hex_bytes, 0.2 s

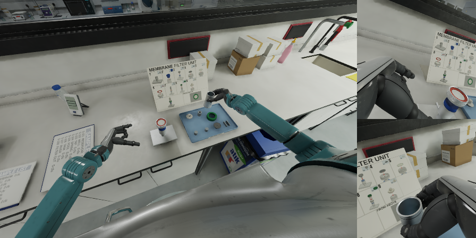R 186 465 531, -70 61 37, 47 0 88, 38, tips 15 19 124, 21 72 126, 4 73 125. L -212 480 290, 75 50 44, 50 0 -86, 72, tips 15 12 123, 16 -106 124, 6 -44 74. Base. Camera 653, 0 78 62, 100 0 0

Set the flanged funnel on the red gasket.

9075FD89C89D7ED77CC2B800800800800800800800800800800800800800800800410800800800800800800800800800800800800
